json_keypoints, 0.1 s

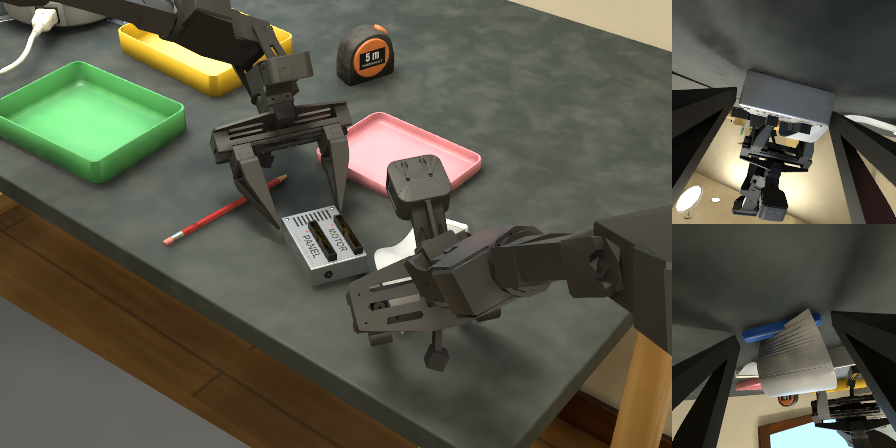R 371 -73 18, 41 46 -79, -78 63 -4, 66. L 428 100 27, -44 -71 -55, 85 -53 -1, 66. Camera -224 -427 662, 63 47 -62, 59 -81 -1
{"right": {"points": [321.1, -128.4, 112.7, 404.0, -100.2, 20.0, 337.2, -46.1, 16.7]}, "left": {"points": [481.4, 185.3, 93.4, 464.6, 77.7, 27.1, 391.6, 123.1, 27.6]}}

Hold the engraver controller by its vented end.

{"right": {"points": [321.1, -128.4, 112.8, 402.1, -98.9, 19.9, 338.9, -47.7, 16.7]}, "left": {"points": [481.4, 185.3, 93.4, 460.7, 80.1, 27.1, 395.5, 120.7, 27.6]}}
